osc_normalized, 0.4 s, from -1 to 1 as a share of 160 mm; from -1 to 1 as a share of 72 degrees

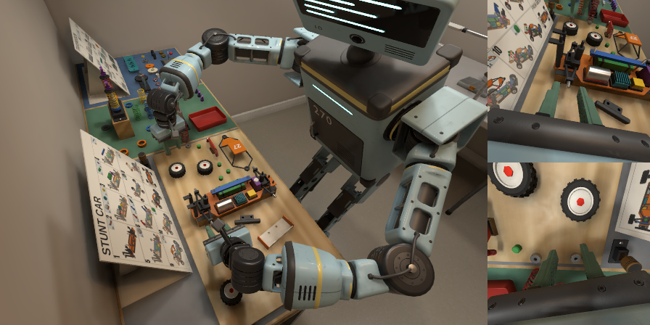R 593 -288 66, 0 0 -100, 96 26 0, 38. L 589 101 88, 0 -85 -53, -100 0 -1, 30. Base. Camera 709 437 742, -35 -59 -73, -88 48 4

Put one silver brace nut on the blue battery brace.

[0.083, -0.188, -0.036, 0.004, 0.005, 0.159, 0.32, 0.000, 0.000, 0.000, 0.000, 0.000, 0.000, 0.45, 0.000, 0.000, 0.000]
